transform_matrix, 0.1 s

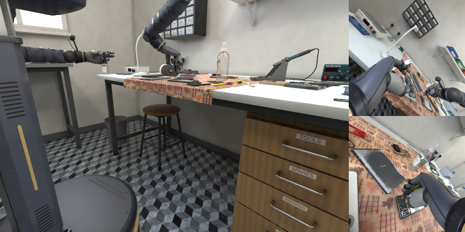R 580 -156 816, 12 -11 -99, 68 -71 16, 4, tips 15 37 124, 24 57 126, 6 56 125, -10 40 64, -21 39 58. L 470 230 905, 29 -96 0, -96 -29 0, 35, tips 15 -22 124, 24 -72 125, 6 -72 125, -10 -40 66, -22 -39 59. Base. Camera -283 -670 856, 82 49 -29, 52 -86 0
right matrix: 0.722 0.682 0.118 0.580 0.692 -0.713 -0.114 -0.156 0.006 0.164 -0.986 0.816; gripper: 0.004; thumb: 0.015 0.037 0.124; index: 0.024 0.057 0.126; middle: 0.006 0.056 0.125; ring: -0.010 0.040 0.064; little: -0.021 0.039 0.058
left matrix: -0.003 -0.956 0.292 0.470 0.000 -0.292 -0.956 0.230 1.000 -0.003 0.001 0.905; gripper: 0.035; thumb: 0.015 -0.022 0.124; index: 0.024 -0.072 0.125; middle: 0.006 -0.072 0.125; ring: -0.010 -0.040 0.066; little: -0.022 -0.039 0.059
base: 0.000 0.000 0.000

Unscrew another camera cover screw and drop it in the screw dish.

right matrix: 0.722 0.684 0.106 0.578 0.692 -0.713 -0.113 -0.157 -0.002 0.155 -0.988 0.806; gripper: 0.000; thumb: 0.017 0.052 0.118; index: 0.022 0.047 0.122; middle: 0.005 0.049 0.122; ring: -0.010 0.040 0.061; little: -0.020 0.040 0.055
left matrix: -0.002 -0.956 0.292 0.471 -0.001 -0.292 -0.956 0.229 1.000 -0.002 0.000 0.904; thumb: 0.016 -0.022 0.124; index: 0.024 -0.071 0.125; little: -0.021 -0.039 0.059
